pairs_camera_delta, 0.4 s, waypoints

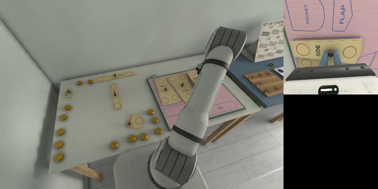R 416 -97 928, -1 63 78, 41 71 -57, 17. Base. Camera 718, 0 -62 -78

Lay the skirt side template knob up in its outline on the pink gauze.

position x=+1 y=+4 z=+5 rotation rx=+0.2 ry=+0.1 rz=+0.0 grip=-3 | base forward=+0 left=+0 turn_left=+0.0
